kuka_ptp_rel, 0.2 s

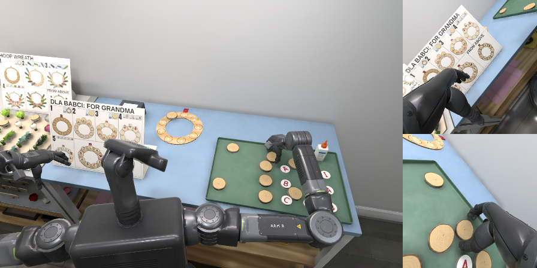R joints 102 104 -71 102 97 -66 -5, 430 -553 31, 0 0 -100, 100 5 0, 64, tips 15 7 125, 24 87 125, 7 86 126, -10 40 66, -21 39 59. L joints 105 96 -42 130 120 -84 6, 339 308 146, 3 -3 -100, -79 61 -4, 96, tips 15 12 123, 21 -106 124, 4 -106 125, -13 -107 122, -28 -104 102. Torso joints 107. Base. Camera -246 -168 880, 70 -7 -71, -11 -99 -1

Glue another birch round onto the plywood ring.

R: PTP_REL {A1 -0.54, A2 0.39, A3 -0.96, A4 0.35, A5 0.01, A6 1.50, A7 -0.18}
R: GRIP(63.4)
R: SET_index({index_x 0.0, index_y -1.1, index_z 0.0})
R: SET_middle({middle_x 0.0, middle_y -1.6, middle_z 0.0})
